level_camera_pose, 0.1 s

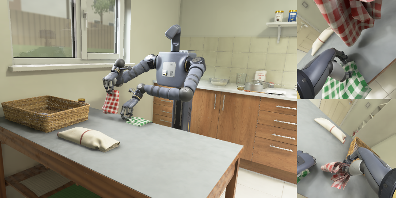R -248 276 1500, -5 100 -8, -51 -9 -85, 0, tips 14 37 125, 23 49 125, 6 52 127, -10 43 56, -22 42 51. L -127 442 1468, -2 100 -2, 74 3 67, 32, tips 15 -23 124, 24 -70 125, 6 -71 125, -10 -40 66, -21 -39 60. Base. Camera 463, 1 21 98, 100 -4 0
R438569625495600492449491415000t500500500i500500500m500500500r500500500l500500500 L468610617498600498574503567032t500500500i500500500m500500500r500500500l500500500 B500500500

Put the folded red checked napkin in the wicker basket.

Rt506543476i494480490m497478486 L469608617496600496574506567036t500502500i500498500m500498500
